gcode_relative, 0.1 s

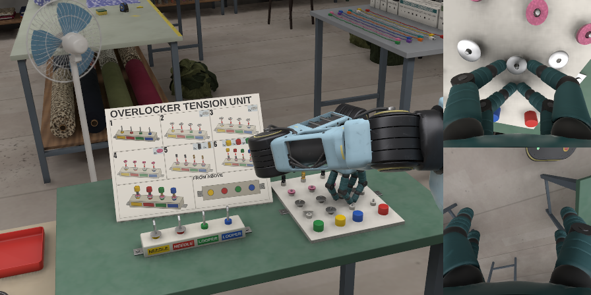R 361 -308 279, 0 0 -100, 0 100 0, 112, tips 19 -66 131, 19 66 131, -19 66 131, -19 -66 131. L 457 232 25, 0 0 -100, 57 -82 0, 26, tips 19 20 131, 19 -22 131, -19 -8 131, -19 7 131. Base. Camera -801 492 770, 90 5 -42, 3 -100 -5

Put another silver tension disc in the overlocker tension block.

T2 G91 G1 X0.0 Y0.0 Z0.0 A0.0 B0.0 C0.0 S18.4
T2 M100 (thumb) 0.0 -4.0 -1.0
T2 M100 (index) 0.0 6.1 -0.9
T2 M100 (middle) 0.0 5.9 -1.9
T2 M100 (ring) 0.0 -3.9 -1.9
